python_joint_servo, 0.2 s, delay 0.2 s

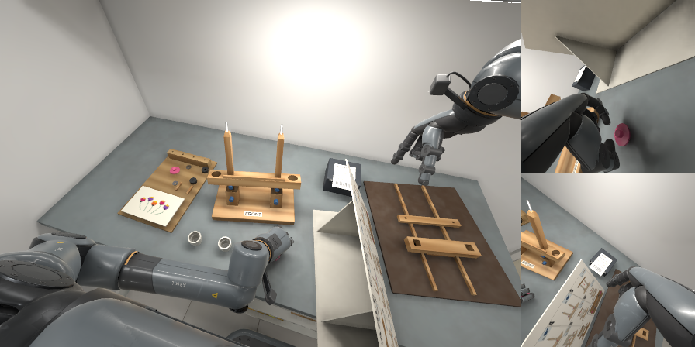R joints 101 81 -93 117 103 -70 53, 523 -191 336, -46 8 -88, 89 6 -46, 70, tips 17 -13 122, 29 103 124, 6 44 75, -13 40 67. L joints 16 49 -77 123 -17 -65 52, 388 65 36, 21 23 -95, -81 58 -4, 13, tips 17 -25 108, 26 -67 109, 6 -44 75, -13 -40 67. Torso joints 692. Base. Head 17 49. Camera 125 23 684, 63 19 -75, 29 -96 0
right.servo_j([1.761, 1.413, -1.622, 2.036, 1.806, -1.219, 0.922])
right.gripper.move(0.070)
right.move_thumb(0.017, -0.013, 0.122)
right.move_index(0.029, 0.103, 0.124)
right.move_middle(0.006, 0.044, 0.075)
right.move_ring(-0.013, 0.040, 0.067)
left.servo_j([0.287, 0.847, -1.341, 2.149, -0.292, -1.136, 0.914])
left.gripper.move(0.013)
left.move_thumb(0.017, -0.025, 0.108)
left.move_index(0.026, -0.067, 0.109)
left.move_middle(0.006, -0.044, 0.075)
left.move_ring(-0.013, -0.040, 0.067)
torso.move(0.692)
base.move(0.000, 0.000, 0.000)
head.move(0.296, 0.855)

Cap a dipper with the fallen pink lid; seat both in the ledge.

right.move_index(0.029, 0.106, 0.123)
right.move_ring(-0.013, 0.040, 0.066)
left.servo_j([0.288, 0.834, -1.364, 2.095, -0.320, -1.102, 0.947])
left.move_thumb(0.017, -0.026, 0.108)
